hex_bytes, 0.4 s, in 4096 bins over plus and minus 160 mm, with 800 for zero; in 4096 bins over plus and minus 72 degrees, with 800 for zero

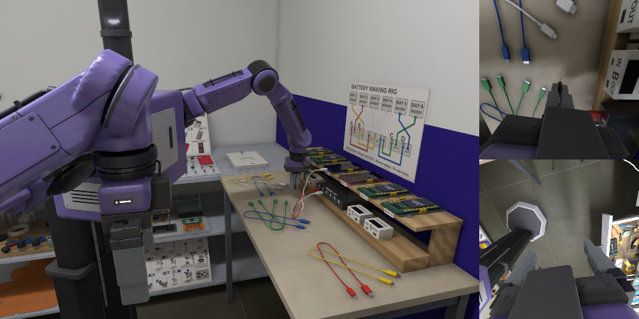R -129 241 333, 0 100 0, 21 0 -98, 94. L 224 497 1204, -5 100 6, 100 4 4, 7. Base. Camera 556, 0 30 95, 100 1 0

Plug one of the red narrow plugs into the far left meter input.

8008008008008008000009407CF5F89DA946A36FFF800800800
